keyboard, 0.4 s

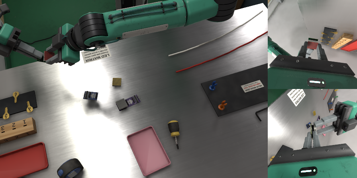R -304 652 471, 80 58 -14, 57 -82 -11, 6. L -263 652 471, -75 65 6, 9 19 -98, 31. Camera 811, 0 88 47, 100 0 0

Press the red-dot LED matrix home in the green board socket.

R> a7 r5 w1 z28 L> a1 f2 w1 j1 x31
